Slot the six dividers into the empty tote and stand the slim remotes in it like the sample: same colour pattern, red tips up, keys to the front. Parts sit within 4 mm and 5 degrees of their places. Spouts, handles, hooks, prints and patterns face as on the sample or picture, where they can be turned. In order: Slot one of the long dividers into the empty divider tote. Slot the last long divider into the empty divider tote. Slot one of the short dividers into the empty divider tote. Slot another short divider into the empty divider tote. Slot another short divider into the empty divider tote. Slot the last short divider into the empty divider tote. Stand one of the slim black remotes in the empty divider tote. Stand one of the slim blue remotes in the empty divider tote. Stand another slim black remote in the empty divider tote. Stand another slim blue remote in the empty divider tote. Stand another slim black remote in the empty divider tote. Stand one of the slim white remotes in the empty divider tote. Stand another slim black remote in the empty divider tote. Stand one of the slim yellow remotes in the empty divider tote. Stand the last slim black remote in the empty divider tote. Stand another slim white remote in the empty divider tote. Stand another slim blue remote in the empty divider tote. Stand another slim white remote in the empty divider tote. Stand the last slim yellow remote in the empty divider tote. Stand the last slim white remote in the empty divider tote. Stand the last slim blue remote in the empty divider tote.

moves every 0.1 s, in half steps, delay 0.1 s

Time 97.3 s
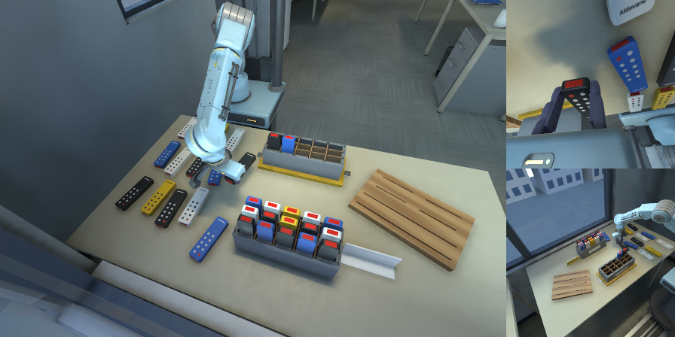C549 R472639367511598517415500553039e485553427

R513400510493498496500
R528400515486496491500
R544400519478492486500
R556398523469490483500
R563398525463488480500
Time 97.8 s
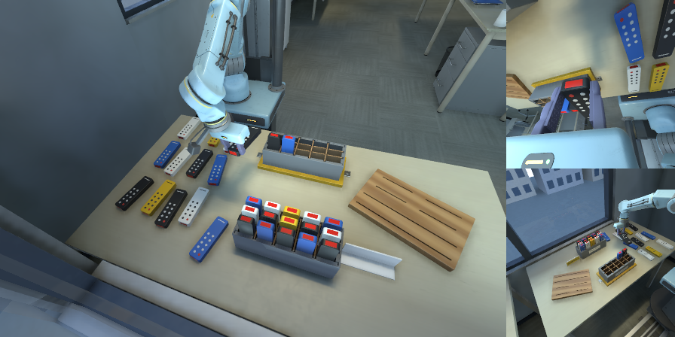C549 R479611371519598504413514548039e484536441

R568400523459488481500
R565406523458490485500
R563424522456492490500
R559446521456492492500
R556470515458494494500
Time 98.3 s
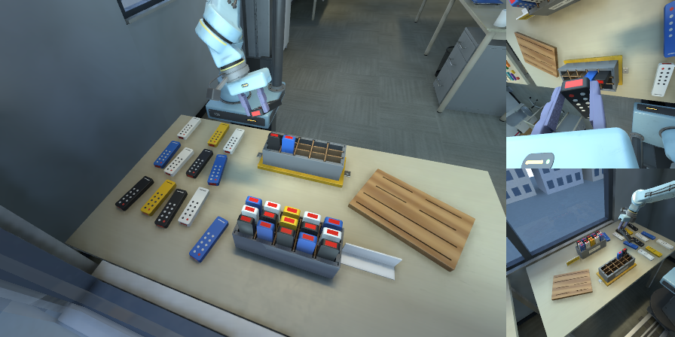C549 R497588378533589469413541528039e483518468

R554482515458496497500
R551490515456500501500
R545492512458502505500
R542492512459504509500
R539492512460506511500
